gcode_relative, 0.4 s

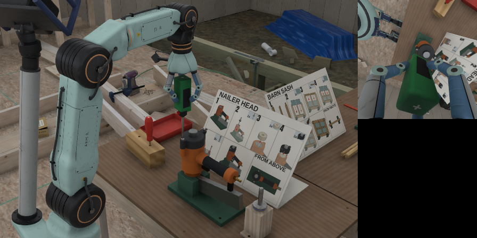R 376 61 395, 2 -1 -100, 100 -5 2, 41, tips 0 -27 145, 26 15 145, -25 15 145. Base. Camera -374 -888 971, 54 70 -48, 79 -61 -1

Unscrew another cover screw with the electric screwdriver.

G91 G1 X0.1 Y-0.1 Z0.6 A0.0 B0.0 C0.0 S26.8
